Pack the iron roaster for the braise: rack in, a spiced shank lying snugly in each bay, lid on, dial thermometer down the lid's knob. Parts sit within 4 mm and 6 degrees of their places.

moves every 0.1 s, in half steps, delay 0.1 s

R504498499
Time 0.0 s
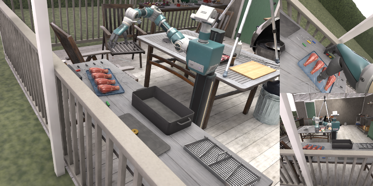C530 R479638645500600501425501434096t515488623i521606624m504606625r487607622l472604602e539598733

Rt500506501i500494501m500494500r500494500l500496502
R503500501t500511501i500489501m500488500r500488500l500491504
Rt500511501i500488501m500488500r500488500
Rt500512500i500488500m500488500r500488500
Rt500512500i500489500m500488500r500488500l501495503
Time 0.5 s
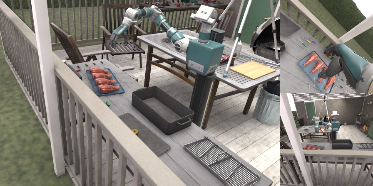C530 R479638646500600501425501434079t515499624i521593626m504594625r488594622l472596606e539598733

Rt500512500i500490500m500488500r500488500l501490503
Rt500512500i500489500m500488500r500488500l501485502
Rt500511500i500489500m500488500r500488500l500485501
Rt500510500i500488500m500488500r500488500l500488500
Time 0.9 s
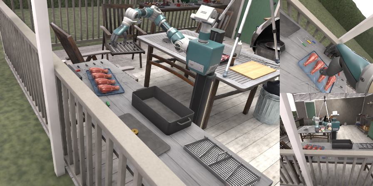C530 R479638646500600501425501434049t515514624i521579626m504579625r488579622l473582609e539598733

Rt500509500m500493500r500495500l500489500
Rt500508500i500494500m500495500r500495500l500495500
Rt500502499i500496499r500496500l500496500
Rt501512497i500490498m500494499r500497500
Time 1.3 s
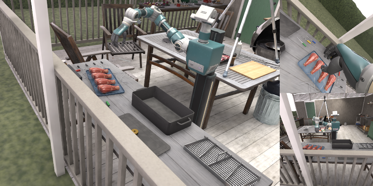C530 R479638646500600501425501434028t515525625i521568626m504569625r488569622l473571609e539598733

Rt500501500i500499500m500499500
Rt501508498i500497499m500498499
Rt499496501i500504501m500501500
hold
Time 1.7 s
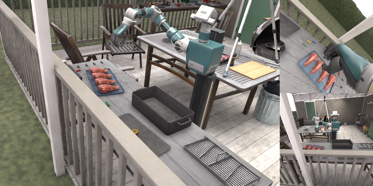C530 R479638646500600501425501434018t516532623i521563624m504565625r488567622l473569609e539598733

hold
hold
hold
R506498498
hold
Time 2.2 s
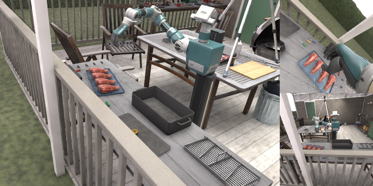C530 R479638646500600501425501434024t515527624i521566625m504566625r488567622l473569609e539598733

hold
R504498499
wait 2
B501502505
B505506517
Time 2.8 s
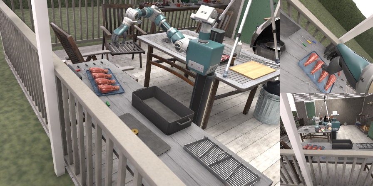C530 R480638645500600501425501434024t515527624i521566625m504566625r488567622l473569609e539598732

B510511533
B515516549
B518521561
B519524568
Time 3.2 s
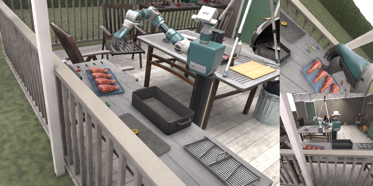C530 R484638617500600500434501425024t515527624i521566625m504566625r488567622l473569609e531598711

B520525570
B519524569
B518522564
B515519554
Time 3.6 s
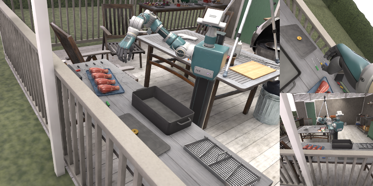C530 R498638574500600501451501413024t515527624i521566625m504566625r488567622l473569609e525598676

B511514540
B507508524
R502498506
hold
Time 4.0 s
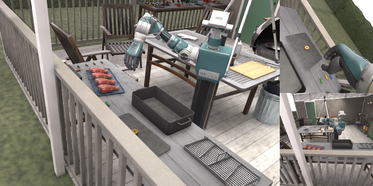C530 R506638558500600501458501409024t515527624i521566625m504566625r488567622l473569609e524598662

hold
hold
hold
hold
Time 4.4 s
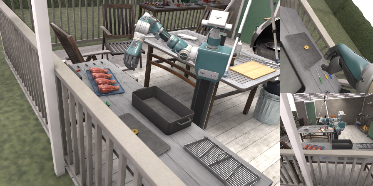C530 R505638559500600501458501409024t515527624i521566625m504566625r488567622l473569609e524598663

hold
hold
hold
hold
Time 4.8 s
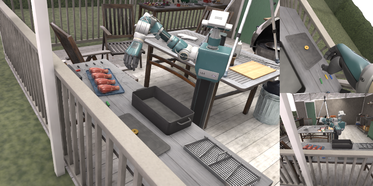C530 R505638559500600501458501409024t515527624i521566625m504566625r488567622l473569609e524598662

R498498504499502498500
R490500509496504498500
R481502515495506496500
R473502521493508493500
R465504523492510491500
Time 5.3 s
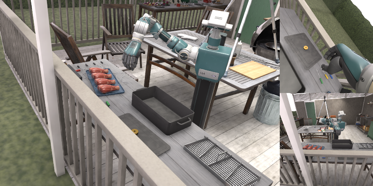C530 R502638561503600498455499411024t515527624i521566625m504566625r488567622l473569609e523602665

R460510527489510488500e489538527
R455516530488512486500e488546529
R452522532487514485500e487558531
R452530532486514483500e483568526
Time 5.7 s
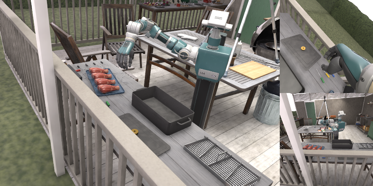C530 R493641566512599489447497415024t515527624i521566625m504566625r488567622l473569609e520612671

R453540527484514480500e485578527
R457550522484512477500e483586518
R462560516483510475500e484590508
R471570503484508472500
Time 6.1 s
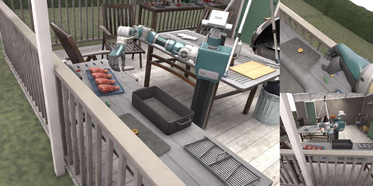C530 R483650571526594476439496421024t515527624i521566625m504566625r488567622l473569609e517629676

R482576488484506472500
R494584473484504472500e488612475
R509586456484500470500e489630455
R528586431484494470500e493616440
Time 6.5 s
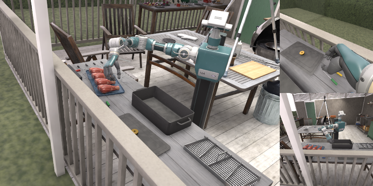C530 R480666566543583464436500423024t515527624i521566625m504566625r488567622l473569609e515651671

R543582413485492471500e498596429
R563572397487488473500e502590414
R584562381488482475500e506580397
R602550369490478478500e512568386
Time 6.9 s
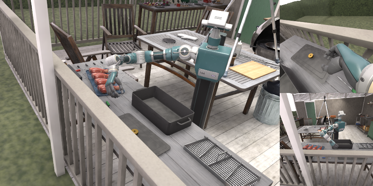C530 R491682546563567460443505418024t515527624i521566625m504566625r488567622l473569609e515670653

R620538359492474484500e519554374
R637522357492472488500e524538368
R653508358494468494500e532522365
R666496364496466501500e538504363
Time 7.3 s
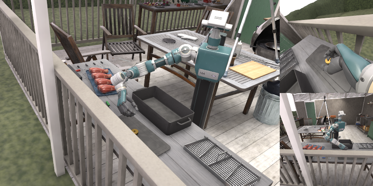C530 R517688517577557471461506408024t515527624i521566625m504566625r488567622l473569609e520678625

R675490373496464508500e545488366
R679488387496464515500e550474370
R679486401496464522500e558464374
R674486414496464529500e563452383
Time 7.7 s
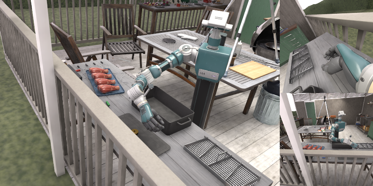C530 R554687491578562491487502401024t515527624i521566625m504566625r488567622l473569609e530673597

R665484430495466535500e566442393
R652482443492468539500e569438405
R640478454491470540500e573434415
R627478463491472540500e575434428
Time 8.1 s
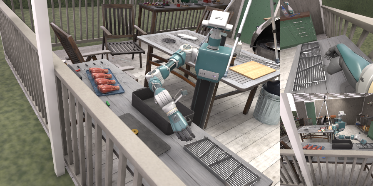C530 R586685477560580506513498401024t515527624i521566625m504566625r488567622l473569609e544660576

R611478471491474540500e574432438
R595480477488478539500e569440451
R581478481487480538500e565444461
R569480485489482534500e564450469
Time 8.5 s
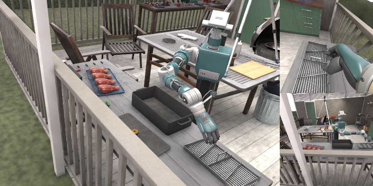C530 R607681471533594508531497405024t515527624i521566625m504566625r488567622l473569609e559647566

R559480487490486531500
R548482489490488528500
R539482493491490526500e544466487
R530484494492492520500e537466490
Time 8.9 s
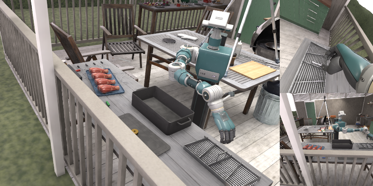C530 R618678467510599504541499409024t515527624i521566625m504566625r488567622l473569609e569639561

R522488497493494514500e529476490
R514492500497496509500
R506496501
hold
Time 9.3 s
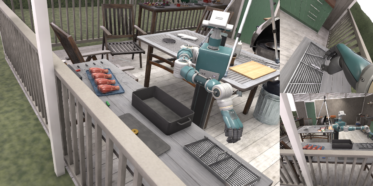C530 R621676466500600500545500411024t515527624i521566625m504566625r488567622l473569609e573635561

hold
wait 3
R501500504
hold
hold
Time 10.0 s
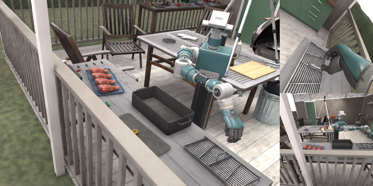C530 R621676466500600500545500411024t515527624i521566625m504566625r488567622l473569609e573635561

hold
R497524507498500501500
R495550513
R495574511
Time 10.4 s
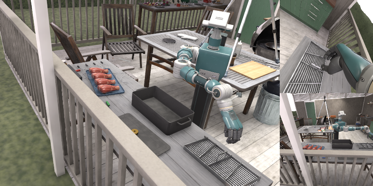C530 R620681467500600500545500411024t515527624i521566625m504566625r488567622l473569609e570638561

R499584506
R502588503e505544497
R502580503e506536498
R502562503498498501500
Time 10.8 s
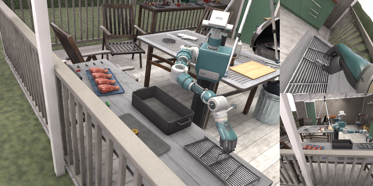C530 R620698468500600500545500411024t515527624i521566625m504566625r488567622l473569609e570646561

R501544502
R501522502
hold
hold
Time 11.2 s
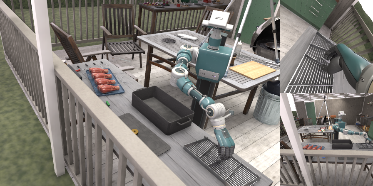C530 R620705468500600499546500411024t515527624i521566625m504566625r488567622l473569609e570650561

Rt500502500i500497500m500498500r500497500l500497500
Rt500504500i500495500m500496500r500495500l500495500
Ri500494500r500495500l500495500
Rt500504501i500494500m500496501r500495500l500495500
Ri500494500m500496501r500495500l500495500
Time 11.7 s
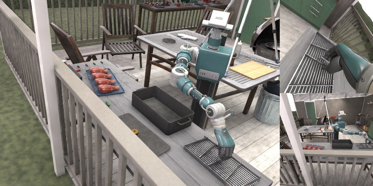C530 R620705468500600499546500411016t515531624i521561626m504562625r488562622l472564609e570650561

Rt500504500i500494500m500495500r500494500l500495500
Rt500506500i500494500m500494500r500494500l500495500
Rt500506500i500494500m500494500r500494500l500495500
Rt500505500m500494500r500495500l500495500
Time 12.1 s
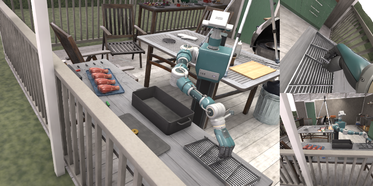C530 R620705468500600499546500411004t515536625i521554626m504556626r487555622l472557609e570650561

Rt500506499i500498499m500495499r500499499
Rt501507498i499493498m500498499r500498499l500494500
Rt502519492i499487495m500497497r500497499
Rt504530485i498482492m501494496r501496499
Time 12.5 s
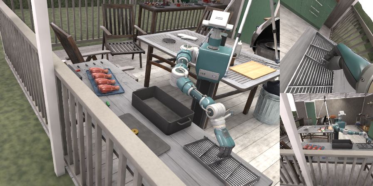C530 R620705468500600500546500411000t515539625i521552626m504551625r487552622l472551610e570650561

Rt504532483i498481490m501494496r501496498
Ri497480490r501495498
Rt504529485i497481491m500495498
hold
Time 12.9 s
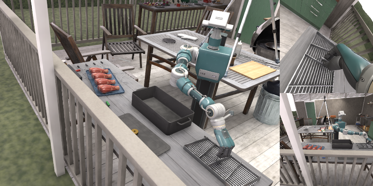C530 R620705468500600500546500411000t515543623i521551625m505548623r488551621l472549609e570650562

R501492502i498480491
hold
R501492502
hold
